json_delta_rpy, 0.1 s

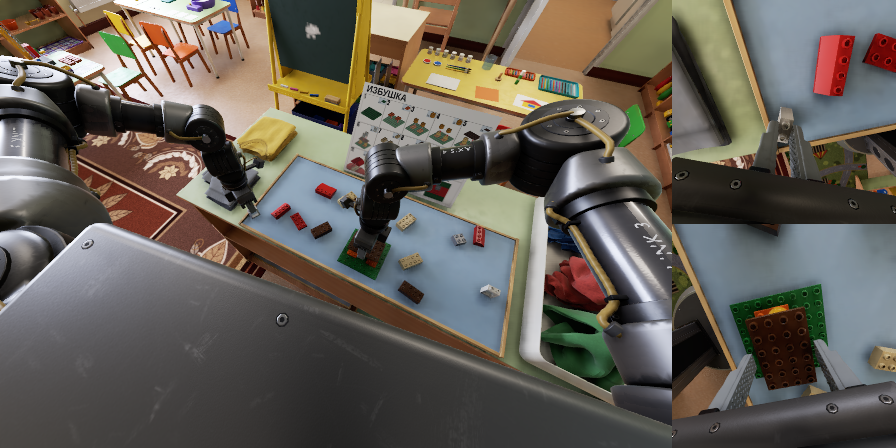R 408 26 83, 0 0 -100, 99 -16 0, 69. L 423 418 64, 0 0 -100, -58 -82 0, 15. Base. Camera 128 22 669, 47 16 -87, 33 -95 0

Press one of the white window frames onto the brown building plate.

{"right": {"position": {"x": -0.1, "y": -1.2, "z": 4.6}}, "left": {"position": {"x": 0.3, "y": 0.9, "z": -1.3}, "grip": 0.09}}
